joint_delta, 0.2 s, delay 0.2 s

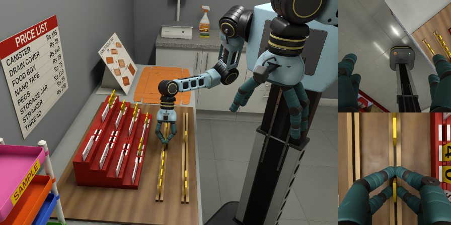R joints -27 11 22 114 38 -79 33, 333 -333 73, 30 25 -92, 64 -77 0, 0, tips 19 -5 131, 19 7 131, -19 9 131, -19 -9 131. L joints 118 24 -104 70 -65 97 -46, 539 134 491, 0 0 -100, 0 -100 0, 112, tips 19 66 131, 19 -66 131, -19 -66 131, -19 66 131. Torso joints 906. Base. Camera 1027 304 774, -64 -57 -51, -68 73 4

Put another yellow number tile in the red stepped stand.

R518515507537506449531500t500504498i500495498m500497498r500503498 B500500500
